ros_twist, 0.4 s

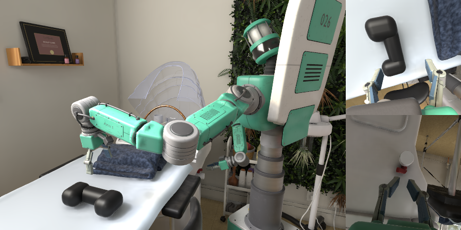R 370 39 8, 79 46 -41, -50 86 0, 21. L 256 758 286, 9 -16 -98, 49 -85 18, 92. Base. Camera -500 1003 637, 77 -60 -22, -61 -79 0

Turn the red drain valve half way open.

right_twist: {linear: {x: -0.024, y: -0.082, z: 0.142}, angular: {x: -0.19, y: 0.30, z: 0.29}}
right_gripper: {position: 0.081}
left_twist: {linear: {x: 0.000, y: 0.000, z: 0.000}, angular: {x: 0.00, y: 0.00, z: 0.00}}
left_gripper: {position: 0.092}
cmd_vel: {linear: {x: 0.000, y: 0.000}, angular: {z: 0.000}}
